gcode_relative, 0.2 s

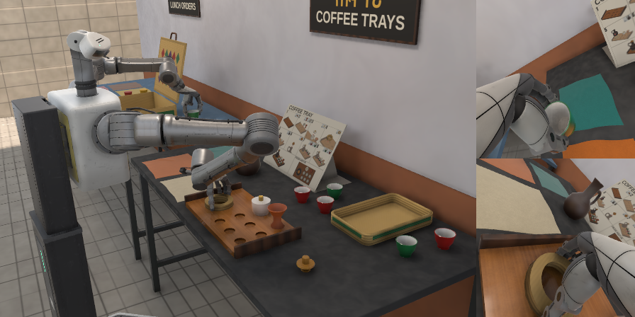R 459 -76 36, 4 -3 -100, 81 58 1, 104, tips 9 -11 132, 25 108 136, 6 110 136, -11 107 131. L 638 427 243, 1 0 -100, -98 -21 -1, 49, tips 13 -17 134, 26 -82 135, 6 -83 135, -11 -47 60. Base. Camera -334 -1502 828, 50 79 -36, 84 -54 -4

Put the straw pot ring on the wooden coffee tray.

T1 G91 G1 X0.0 Y0.0 Z0.0 A0.0 B0.0 C0.0 S89.2
T1 M100 (thumb) 2.9 -6.8 -1.4
T1 M100 (index) 0.4 2.5 -1.3
T1 M100 (middle) 0.4 2.5 0.4
T2 G91 G1 X0.0 Y0.0 Z0.0 A0.0 B0.0 C0.0 S34.6
